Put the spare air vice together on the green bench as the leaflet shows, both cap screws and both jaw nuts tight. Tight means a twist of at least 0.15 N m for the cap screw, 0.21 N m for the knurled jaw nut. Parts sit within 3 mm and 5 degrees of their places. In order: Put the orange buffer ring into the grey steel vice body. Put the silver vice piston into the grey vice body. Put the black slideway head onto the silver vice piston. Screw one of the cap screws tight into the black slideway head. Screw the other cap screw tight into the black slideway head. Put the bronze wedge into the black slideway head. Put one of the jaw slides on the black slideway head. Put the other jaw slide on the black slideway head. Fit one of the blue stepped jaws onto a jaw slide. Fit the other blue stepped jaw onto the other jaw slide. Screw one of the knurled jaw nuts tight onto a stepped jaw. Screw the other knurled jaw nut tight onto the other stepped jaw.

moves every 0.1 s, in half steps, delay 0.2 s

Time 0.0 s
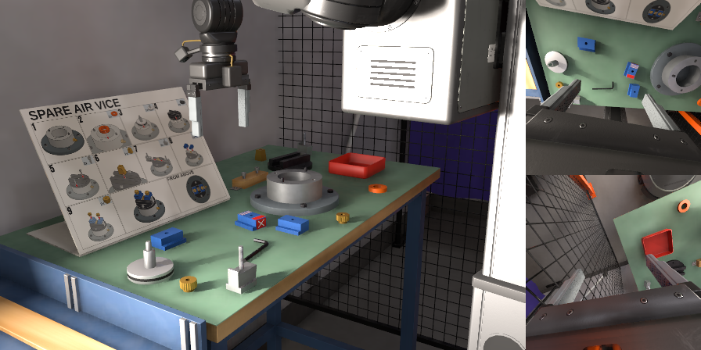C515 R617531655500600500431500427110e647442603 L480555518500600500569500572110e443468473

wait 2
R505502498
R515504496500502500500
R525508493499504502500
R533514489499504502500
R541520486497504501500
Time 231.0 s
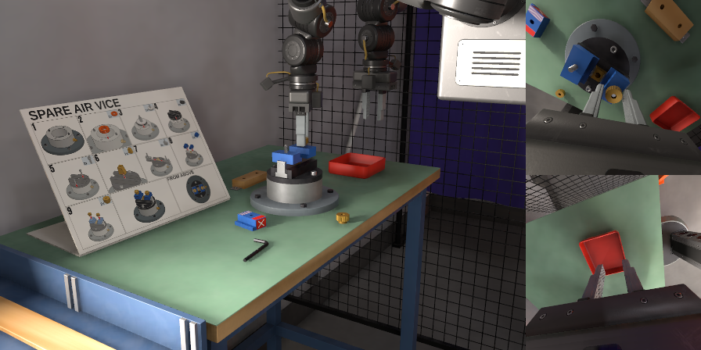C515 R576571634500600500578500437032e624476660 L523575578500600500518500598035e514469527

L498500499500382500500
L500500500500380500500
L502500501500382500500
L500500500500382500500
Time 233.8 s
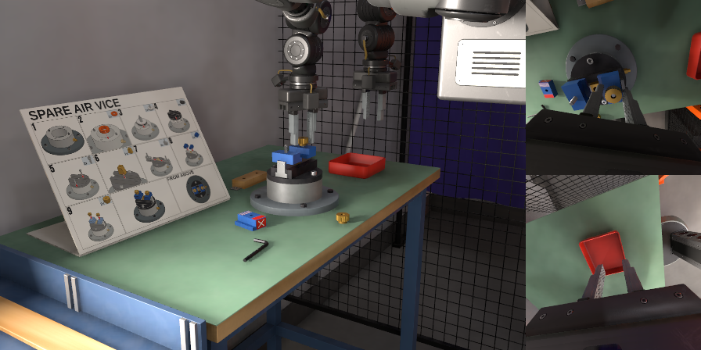C515 R576571634500600500578500437032e624476660 L523575578499600500586501551035e507483524

hold
L500500500500500500478
hold
hold
hold
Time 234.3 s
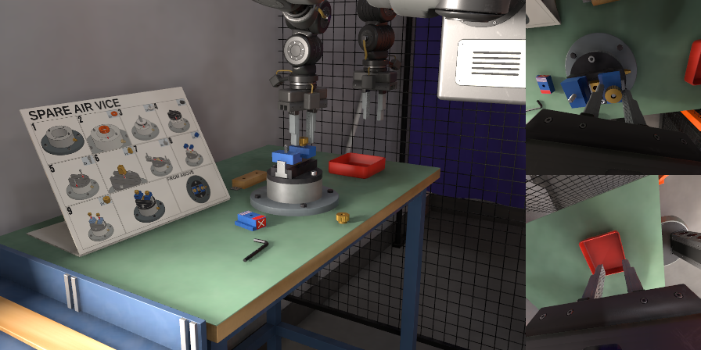C515 R576571634500600500578500437032e624476660 L523575578500600500584500554027e507484524

L500500500500508500500
L500500500500544500500e504482502
L500500500500586500500
L501500498500612500500
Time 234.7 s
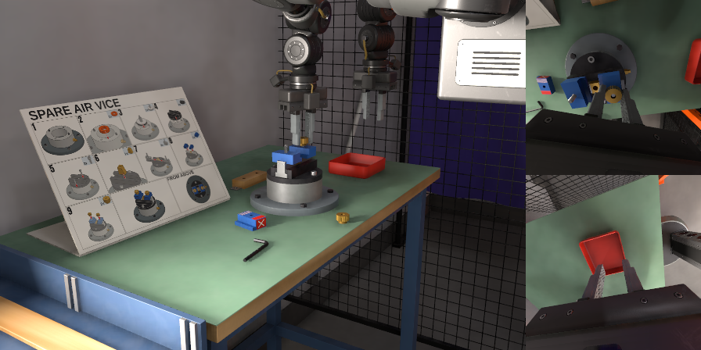C515 R576571634500600500578500437032e624476660 L523575578500600500586501551026e507484524

L501500498500618500500
L501500498500618500500e511466505
L501500498498618499500
L501500498498618499500
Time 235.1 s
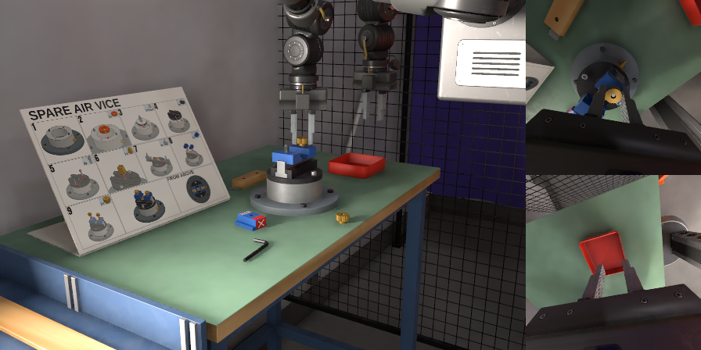C515 R576571634500600500578500437032e624476660 L523575578500600500598500481026e508479524

L501500498498620499500
L501500498500620500500e509484504
L501500498500620500500e504494502
L501500498500618500500e500500500
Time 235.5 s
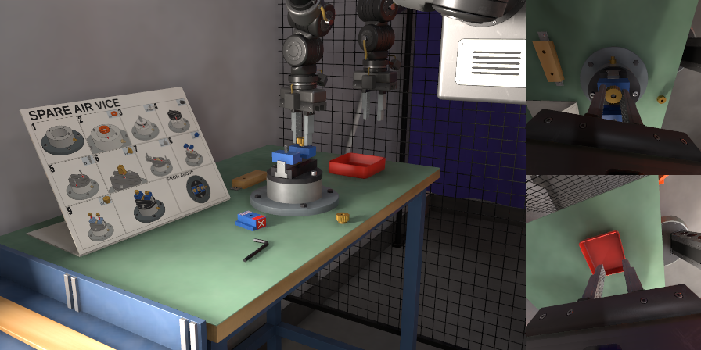C515 R576571634500600500578500437032e624476660 L523575578500600500556500417026e511473526

L501500498498620499500e500500500
L501500498500620500500e498502499
L501500498500620500500e500500500
L501500498500620500500e498504499
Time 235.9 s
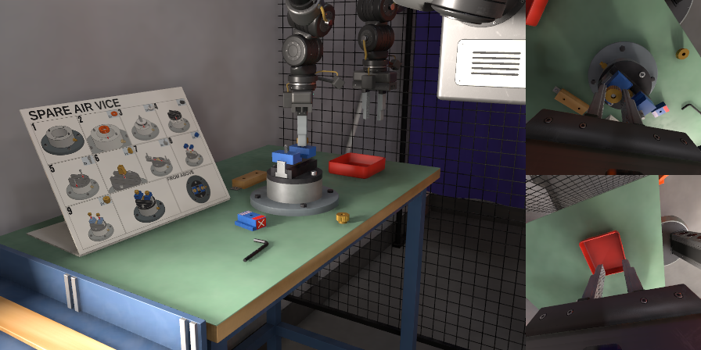C515 R576571634500600500578500437032e624476660 L523575578500600500480500402026e511472526

L501500498499620502500e498504499
L501500498500620500500
L501500498500618500500e501504503
L501500498498620499500
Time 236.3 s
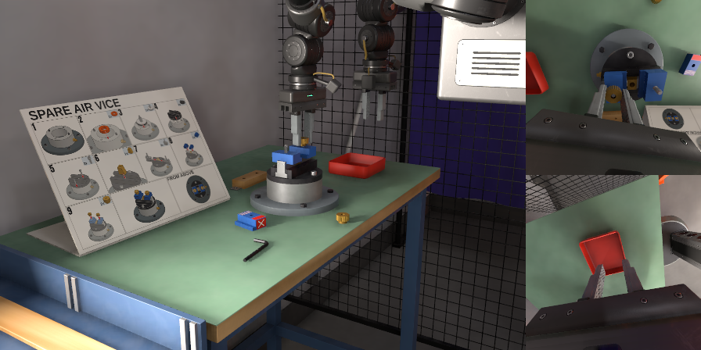C515 R576571634500600500578500437032e624476660 L523575578500600501416500446026e511473526

L501500498500620500500e498504499
L501500498500620500500e496506498
L501500498500618500500e496506498
L499500497500618500500e501504503
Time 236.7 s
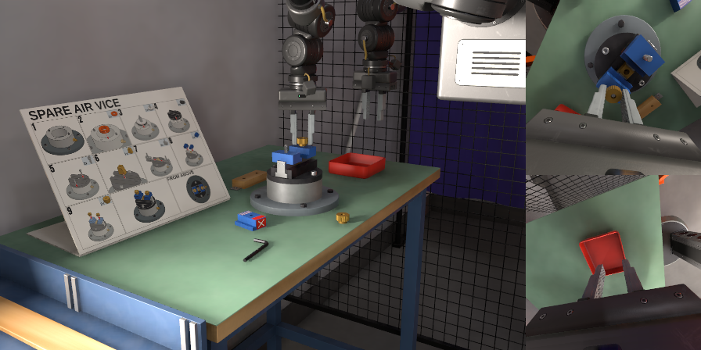C515 R576572634500600500578500437032e624476660 L523575578500600500403500523026e511472526

L499500497500618500500e500500500
L501500498500618500500e502498501
L501500498500620500500e500500500
L501500498500620500500
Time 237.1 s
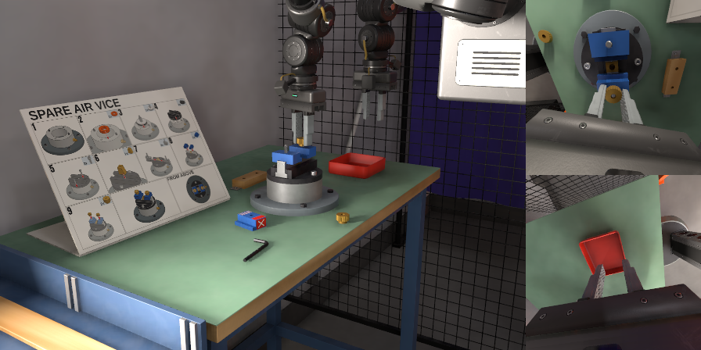C515 R576571634500600500578500437032e624476660 L523575578500600500447500585026e511473526

L501500498498614499500
L501500498498576499500
hold
hold
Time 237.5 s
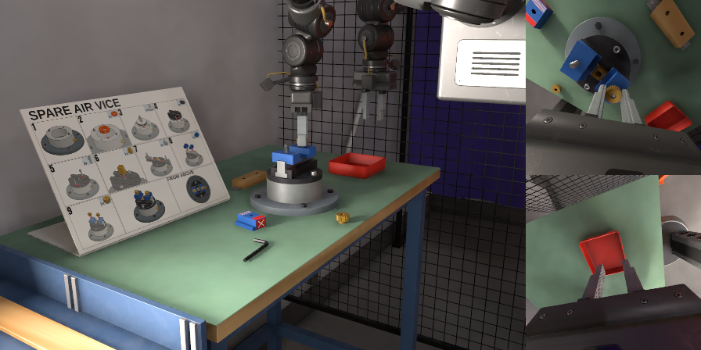C515 R576571634500600500578500437032e624476660 L523575578500600500521500598026e512471527

L501500498500500500500
hold
hold
L501500498500500500510
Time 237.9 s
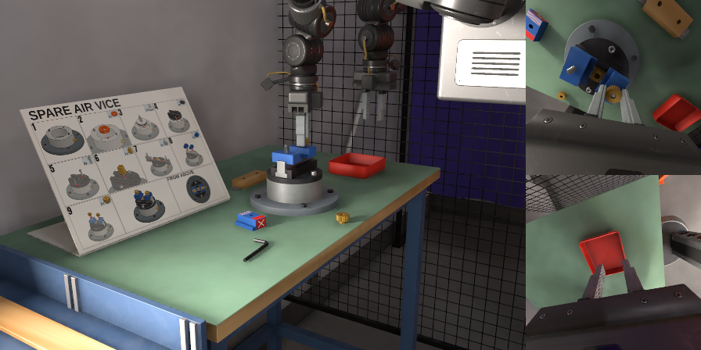C515 R576571634500600500578500437032e624476660 L523575578500600500528500596026e513470527

L501500498500500500509
hold
L498500499
hold
L500498500
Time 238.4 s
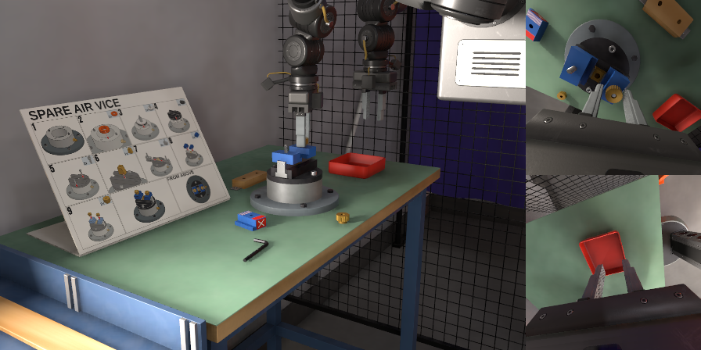C515 R576571634500600500578500437032e624476660 L524575578500600500528500596035e513470527

L500498500500476500500
L500498500500434500500
L500500500500398500500
L500500500500384500500
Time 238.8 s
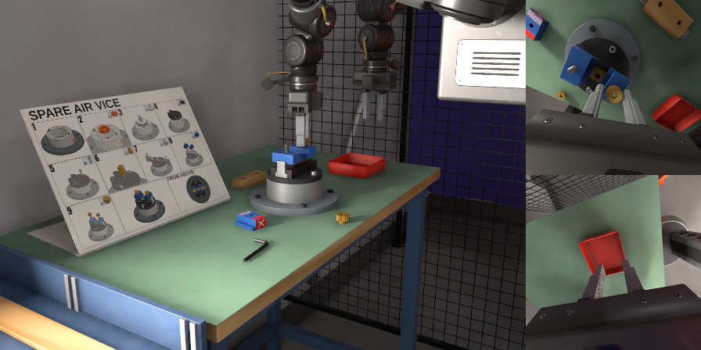C515 R576571634500600500578500437032e624476660 L523575578500600500524500597035e513470527

L498500499500382500500
L500500500500382500500
L500500500500380500500
L500500500500380500500
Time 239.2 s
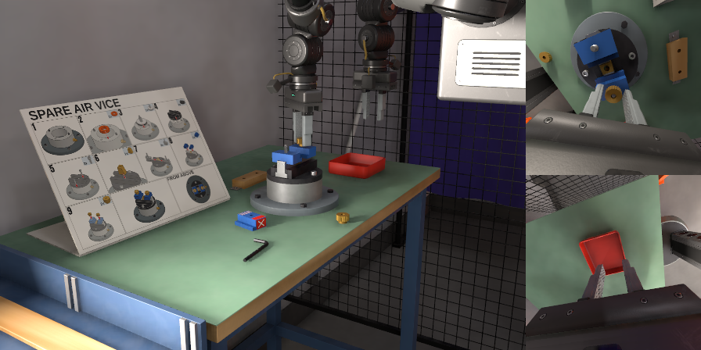C515 R576571634500600500578500437032e624476660 L523575578500600500454500589035e510475525

L500498500502380501500
L501500498500382500500e496516498
L501500498500382500500
L500500500500380500500e500500500
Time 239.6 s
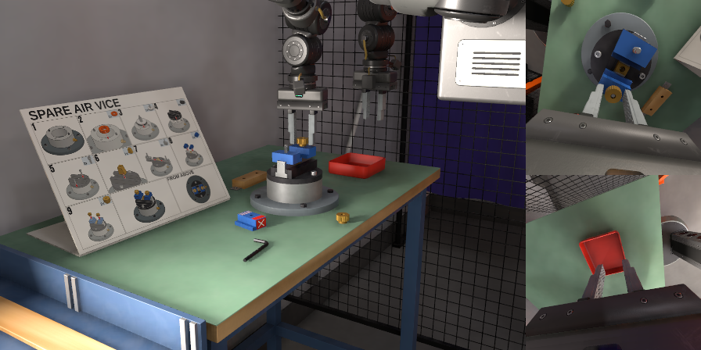C515 R576571634500600500578500437032e624476660 L523575578500600500404500529035e507482524

L502500501500380500500e500502500
L500500500500380500500e502494501
L500500500500380500500e500500500
L498500499500380500500e500500500
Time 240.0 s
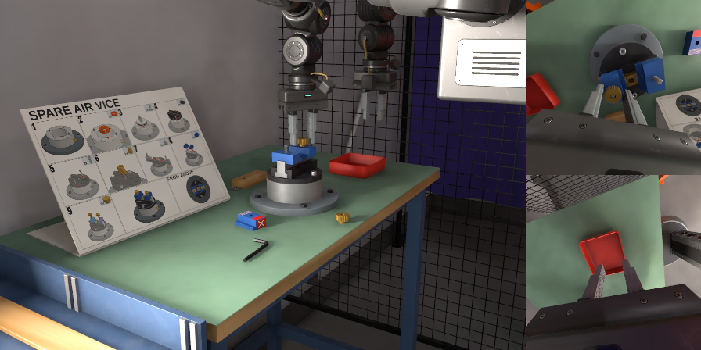C515 R576571634500600500578500437032e624476660 L523575578500600500412501452035e506483524

L500498500500382500500e500498500
L500500500500380500500e500498500
L501500498500380500500e505498504
L501500498500382500500e500500500
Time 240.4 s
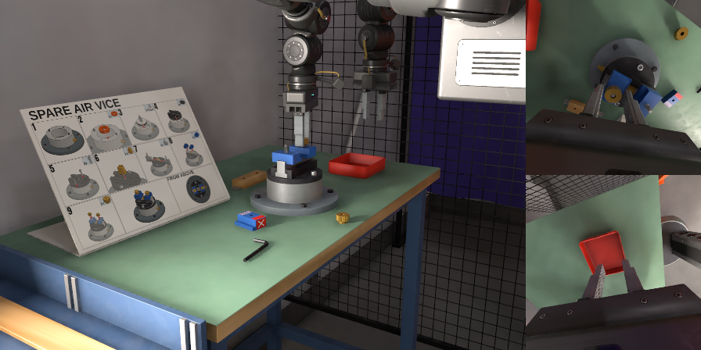C515 R576571634500600500578500437032e624476660 L523575578500600501473501404035e506483523

L500500500500382500500e500500500
L500500500500380500500e500502500
L500498500500380500500e505500504
L500498500500380500500e498504499
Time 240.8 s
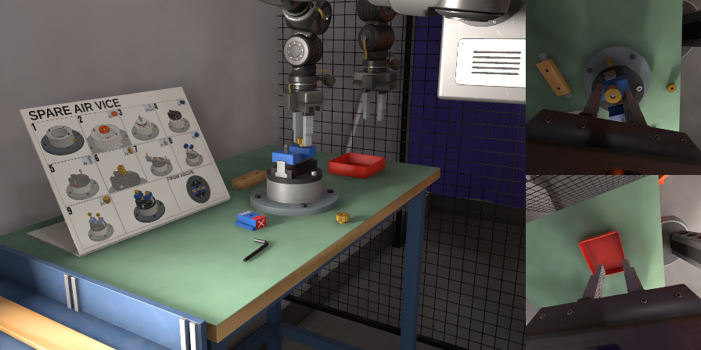C515 R576572634500600500578500437032e624476660 L523575578500600501550501414035e507483524

L500500500500382500500e500496500
L501500498500380500500e500498500
L501500498500380500500e500500500
L500498500500380500500
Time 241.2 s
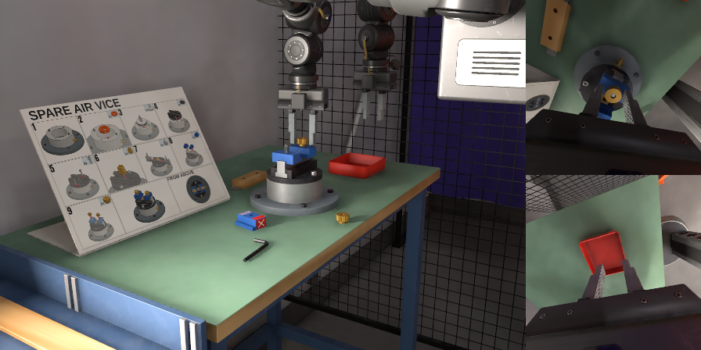C515 R576571634500600500578500437032e624476660 L523575578500600500597500476035e507483524

L500500500500404500500e496516498
L500500500500446500500
hold
hold
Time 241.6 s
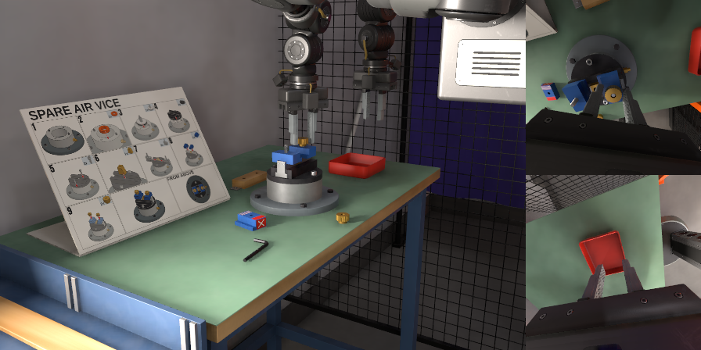C515 R576571634500600500578500437032e624476660 L524575578500600500587500549035e507485524

L501500498
L501500498500500500477
hold
hold
hold
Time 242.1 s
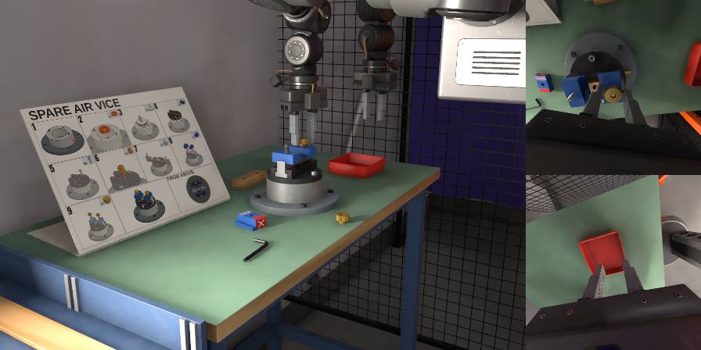C515 R576571634500600500578500437032e624476660 L524575578499600500583501556035e506485524

L500500500500508500500
L500500500500546500500
L500500500500586500500e505474502
L500500500500612500500
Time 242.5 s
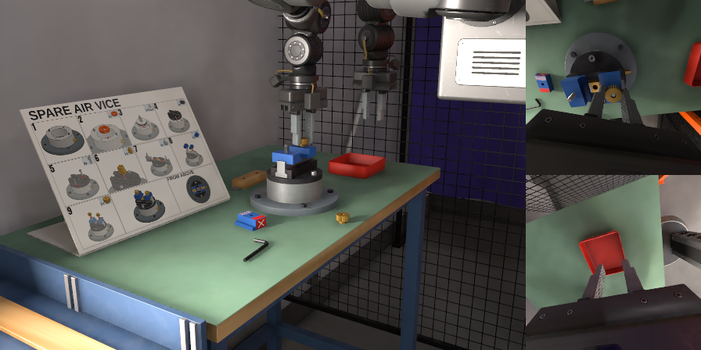C515 R576571634500600500578500437032e624476660 L524575578500600500583501555027e506485524

L500500500500618500500
L500500500500620500500
L500500500500620500500e514468508
L500500500500618500500
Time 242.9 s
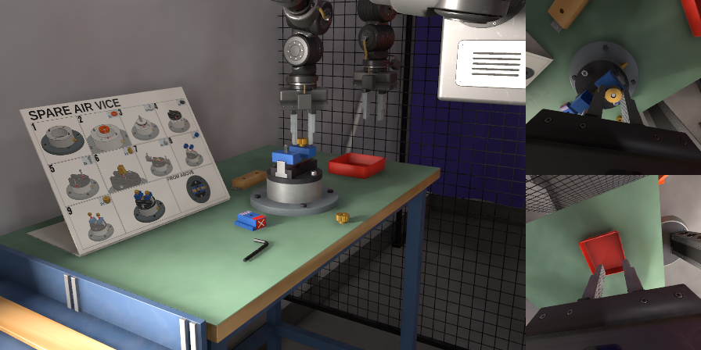C515 R576571634500600500578500437032e624476660 L523575578500600500600500493027e508480524

L500500500500618500500
L501500498500618500500
L501500498500620500500e512484508
L503500499499618502500e507496505
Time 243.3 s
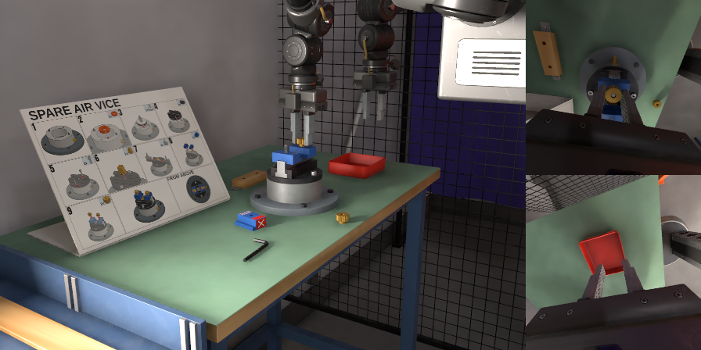C515 R576571634500600500578500437032e624476660 L523575578500600501565500424027e510474525

L503500499499620502500e501506503
L501500498500620500500
L501500498498618499500e498504499
L501500498498618499500
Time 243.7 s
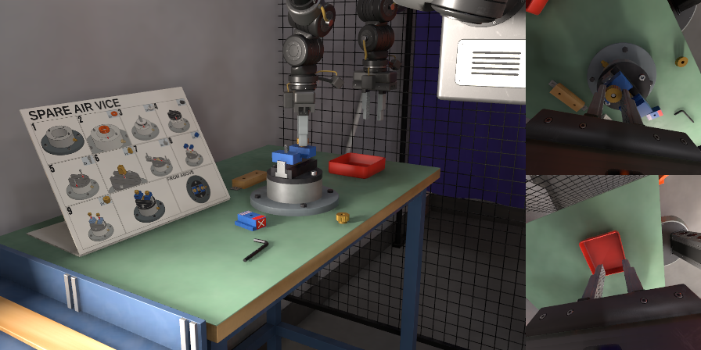C515 R576571634500600500578500437032e624476660 L523575578499600501490500400027e511472526

L501500498500618500500e498504499
L501500498500620500500e501504503
L501500498500620500500e500500500
L501500498500620500500e498502499
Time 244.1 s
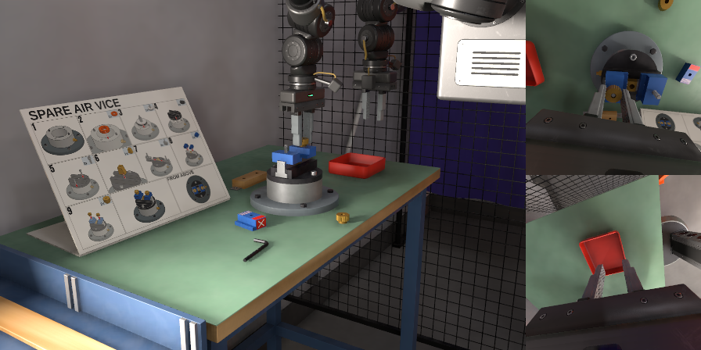C515 R576571634500600500578500437032e624476660 L523575578500600500423500437027e511472526

L501500498500620500500e498504499
L501500498500620500500e500500500
L499500497498620499500e500502500
L499500497500620500500e500500500
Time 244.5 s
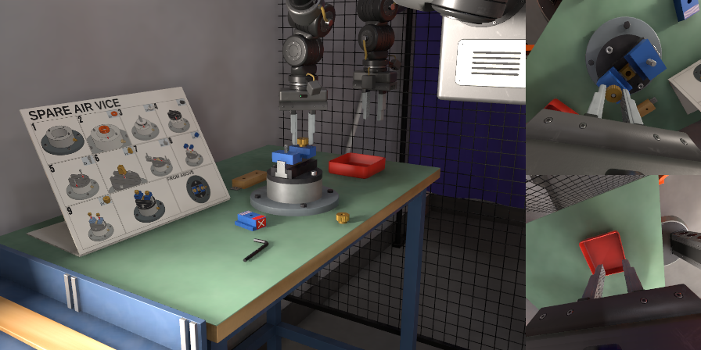C515 R576571634500600500578500437032e624476660 L523575578500600500401500511027e511473526

L499500497500618500500e498502499
L499500497500620500500e498502499
L499502497500620500500
L498502499500620500500
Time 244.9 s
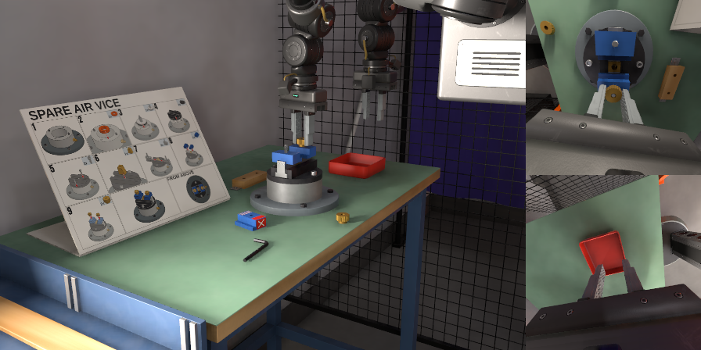C515 R576571634500600500578500437032e624476660 L524575578500600500439500579027e511472526

L500502500500610500500
L500502500499574502500
L500500500499534502500
hold
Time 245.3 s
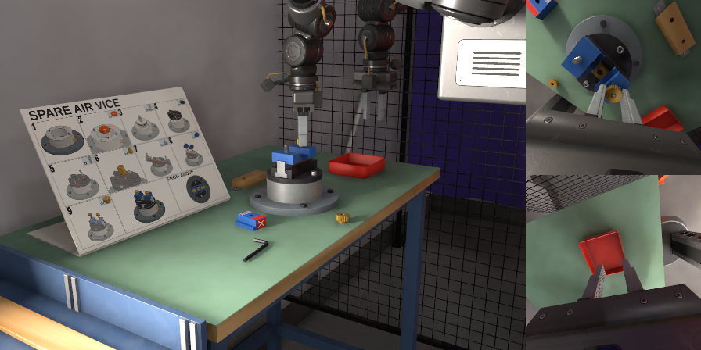C515 R576571634500600500578500437032e624476660 L524575578500600500512500599027e513470527

hold
L498500499500500500500
hold
hold
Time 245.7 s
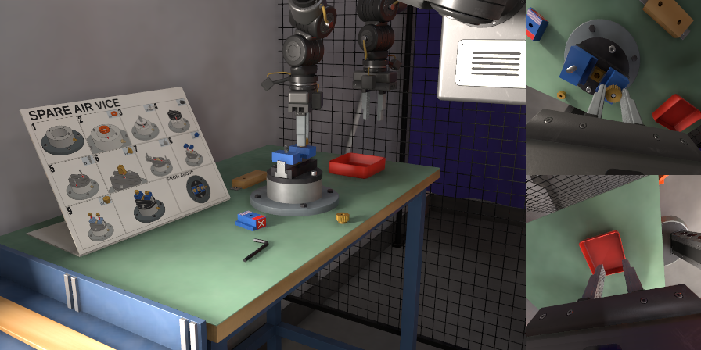C515 R576571634500600500578500437032e624476660 L524575578500600500527500596027e514469527

L498500499500500500510
L498500499500500500508
hold
hold
L503500499500474500500
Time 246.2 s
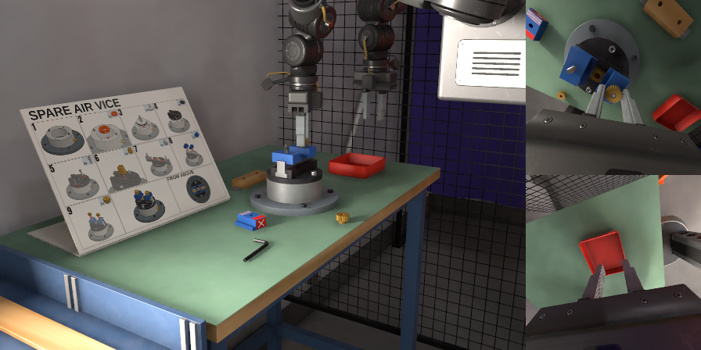C515 R576571634500600500578500437032e624476660 L523575578500600500527500596036e514469527

L503500499500432500500
L500500500500396500500
L500500500500380500500
L500500500500376500500
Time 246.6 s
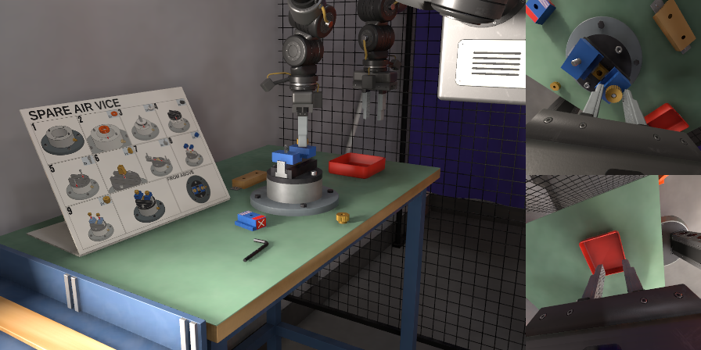C515 R576571634500600500578500437032e624476660 L524575578500600500500500600035e513470527

L500500500500378500500
L500500500500378500500
L500500500499378502500
L500500500499376502500
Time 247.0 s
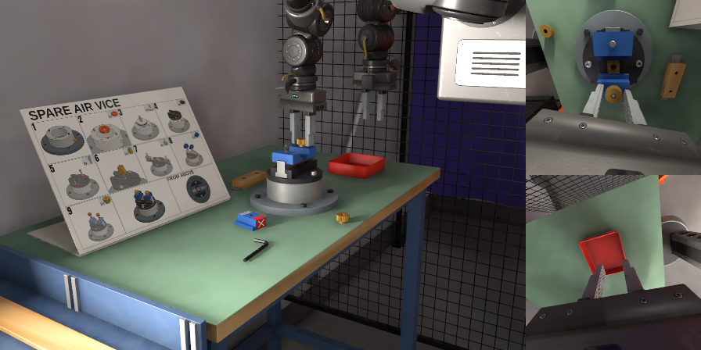C515 R576571634500600500578500437032e624476660 L523575578501600500427500569035e509476525

L501502498500378500500e490524493
L500500500500378500500e492514494
L501500498500378500500e498508499
L500498500500378500500e500502500
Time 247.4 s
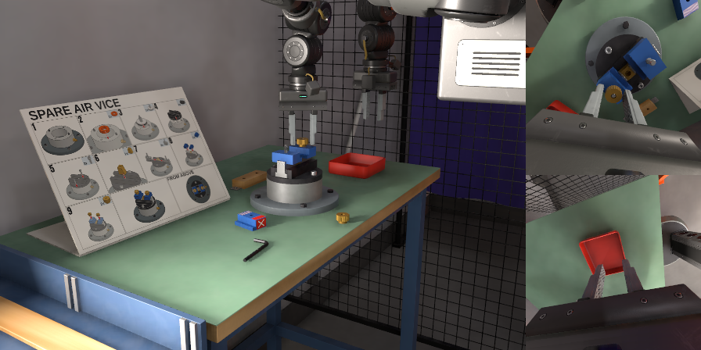C515 R576571634500600500578500437032e624476660 L523576578501600500400501493035e507482524

L500500500500378500500e502494501
L500500500500376500500
L500500500499378502500e500496500
L498500499500376500500
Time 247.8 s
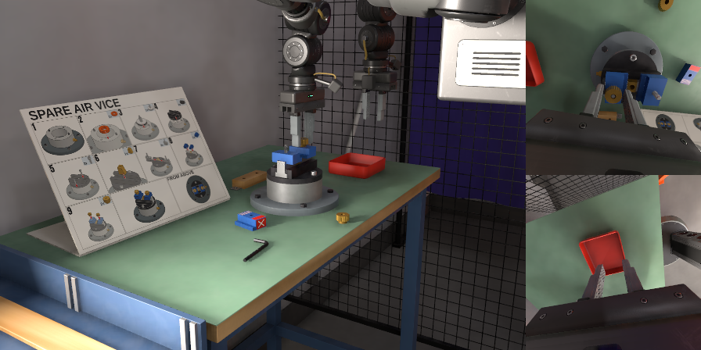C515 R576571634500600500578500437032e624476660 L523576578501600500437500422035e507483524

L500500500500378500500e500496500
L501500498500376500500e500498500
L501500498500376500500e502494501
L501500498500376500500e502494501
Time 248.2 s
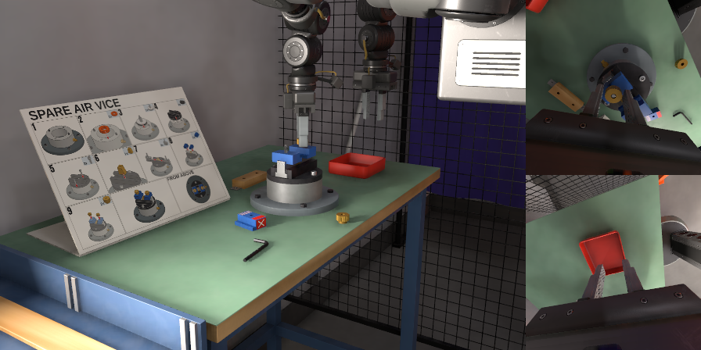C515 R576571634500600500578500437032e624476660 L523576578500600500513500401035e506484523

L500498500500378500500e500498500
L500498500500400500500e505496504
L500500500500444500500
hold
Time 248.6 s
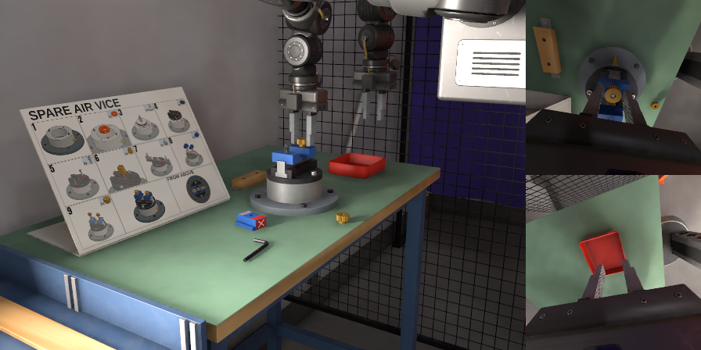C515 R576571634500600500578500437032e624476660 L523575578500600500581500441035e507482524

hold
hold
L500500500500500500478
hold
hold
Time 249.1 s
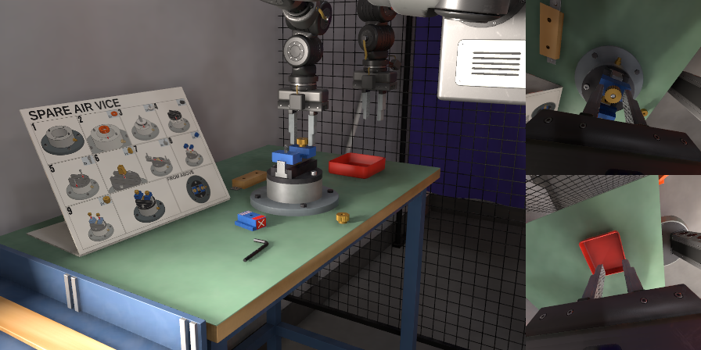C515 R576571634500600500578500437032e624476660 L523576578500600500589500454035e507482524

hold
L501500498500524500500
L501500498500564500500
L501500498500596500500
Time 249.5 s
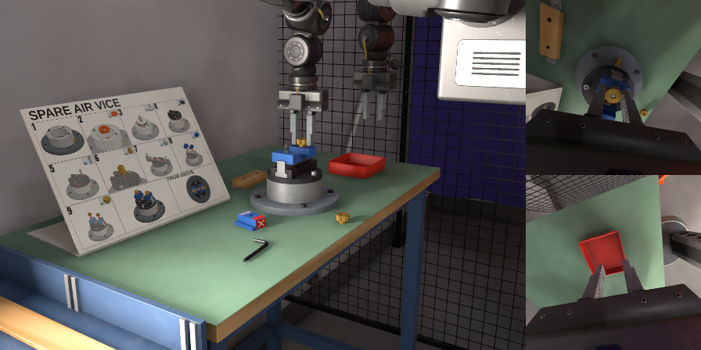C515 R576571634500600500578500437032e624476660 L523576578500600500589500454027e507482524

L501500498500612500500
L501500498500614500500
L501500498500614500500e516466509
L501500498499612502500
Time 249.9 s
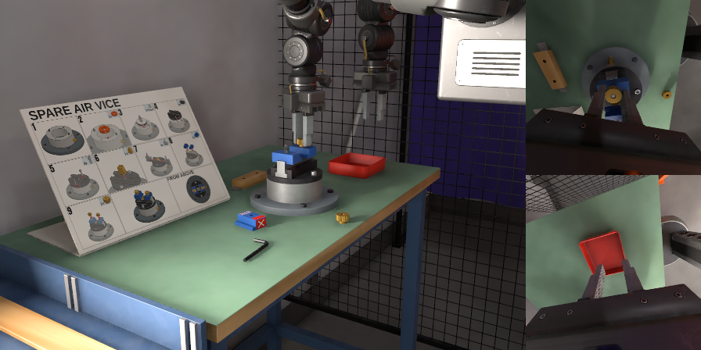C515 R576571634500600500578500437032e624476660 L523576578500600501545501411027e508479524

L501500498499614502500
L500500500499614502500e507488503
L500500500498614499500e502500501
L500500500498614499500e500502500
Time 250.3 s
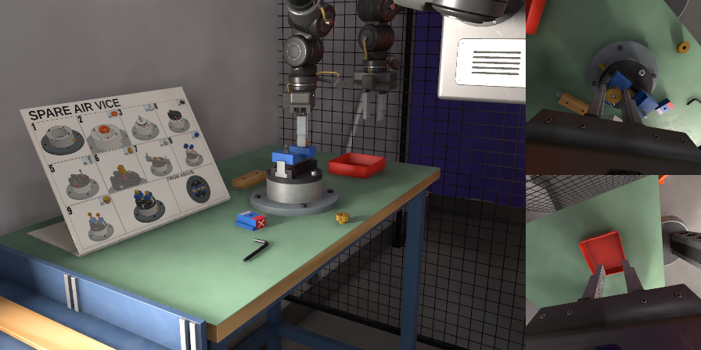C515 R576571634500600500578500437032e624476660 L523576578500600501471501404027e511473526

L501500498500612500500e500500500
L501500498500614500500e500500500
L500500500500612500500e500500500
L500500500500614500500e501504503
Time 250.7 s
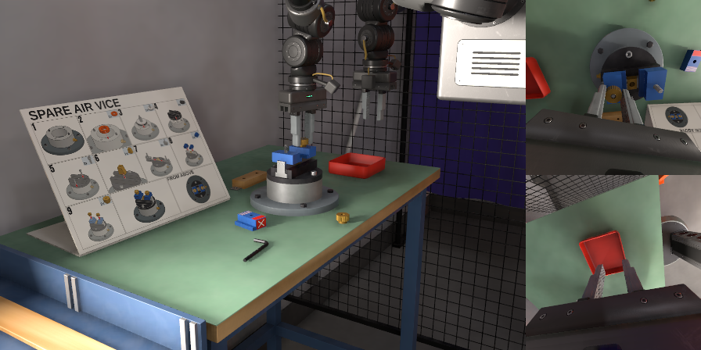C515 R576571634500600500578500437032e624476660 L523576578500600500413500450027e511473526

L500500500500614500500e500500500
L501500498500614500500e500502500
L501500498500614500500e500500500
L501500498500596500500e498504499
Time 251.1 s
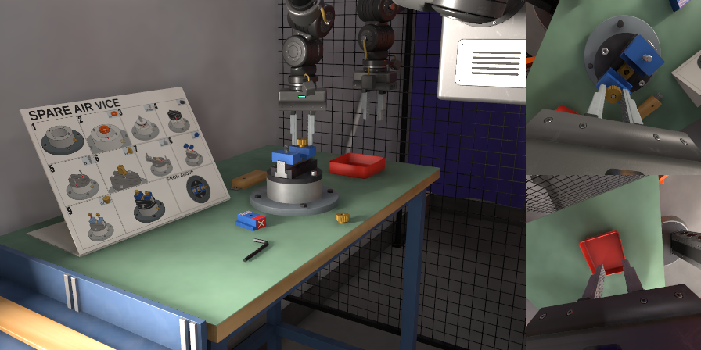C515 R576571634500600500578500437032e624476660 L523576578500600500403500524027e511473526

L500500500500568500500
L501500498500538500500
L501500498500522500500
L500500500500494500500
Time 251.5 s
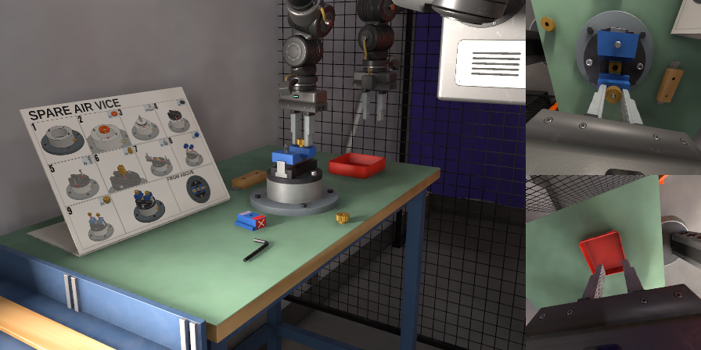C515 R576571634500600500578500437032e624476660 L523576578500600500430500571026e511473526

hold
hold
hold
hold
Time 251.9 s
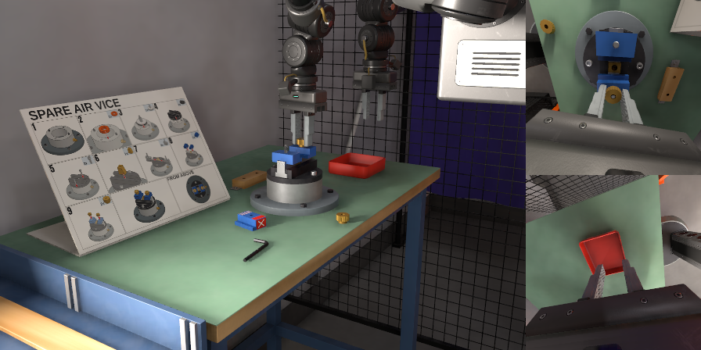C515 R576571634500600500578500437032e624476660 L523576578500600500430500571026e511473526

L500500500500498500510
L500500500500498500509
hold
hold
hold
